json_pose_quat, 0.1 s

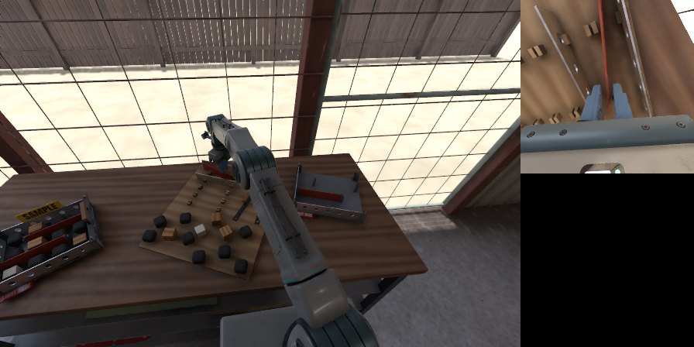R 741 206 932, 0 0 -100, 78 -62 0, 16. Base. Camera 6 139 1564, 73 -10 -68, -13 -99 0
{"arm": {"position": [0.741, 0.206, 0.932], "rotation": [0.001, -0.901, -0.434, 0.000], "gripper": 0.016}, "base": [0.000, 0.000, 0.000]}

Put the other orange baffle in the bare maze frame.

{"arm": {"position": [0.741, 0.206, 0.915], "rotation": [0.000, -0.901, -0.434, -0.001]}}
